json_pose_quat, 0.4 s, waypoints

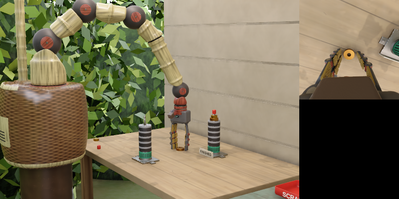R 616 -225 23, 0 0 -100, 36 -93 0, 56. Base. Camera -653 -1913 581, 54 83 -15, 84 -54 -1
{"arm": {"position": [0.616, -0.225, 0.023], "rotation": [0.002, -0.983, -0.184, 0.002], "gripper": 0.056}, "base": [0.000, 0.000, 0.000]}

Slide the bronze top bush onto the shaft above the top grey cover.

{"arm": {"position": [0.615, -0.225, 0.023], "rotation": [0.002, -0.983, -0.185, 0.001], "gripper": 0.035}}
